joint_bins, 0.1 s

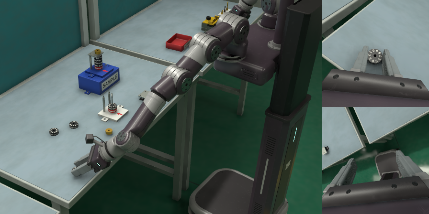R joints 23 -12 41 145 -69 -23 -123, 268 -187 1059, 36 24 -90, -12 -95 -30, 94. L joints 83 100 5 24 78 38 72, 273 821 871, 66 45 -59, 56 -83 0, 35. Torso joints 826. Base. Camera -663 1607 1925, 50 -67 -55, -80 -61 2

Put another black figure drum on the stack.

128 128 128 128 128 128 128 255 128 123 132 130 130 128 126 68 128 128 128 128
